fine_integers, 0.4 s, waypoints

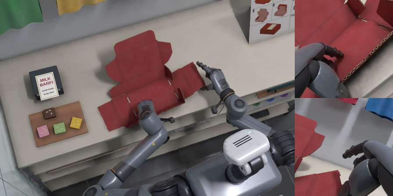R 498 -190 81, 67 25 -70, 75 -19 64, 71, tips 16 -13 122, 29 105 123, 6 44 75, -13 40 67. L 445 83 15, -9 -6 -99, -97 21 8, 75, tips 17 13 122, 30 -113 121, 6 -44 75, -13 -40 67. Base. Camera -20 435 1779, 29 -20 -94, -42 -90 6
49819,-18979,8055,19748,17874,10293,7120,1638,-1324,12170,2896,10495,12339,560,4397,7493,-1310,4025,6692,44461,8278,1485,19101,-23537,-210,7489,1691,1314,12179,2979,-11279,12061,560,-4371,7511,-1309,-4020,6698,0,0,0

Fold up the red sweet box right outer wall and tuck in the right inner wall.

50560,-18697,9461,21663,17188,11051,7089,1739,-1321,12172,2878,10501,12336,560,4396,7420,-1312,4025,6702,45108,9803,-453,16003,-25327,-1295,5989,1687,1266,12195,2874,-9837,12579,560,-4370,7500,-1294,-3965,6713,2,0,-1
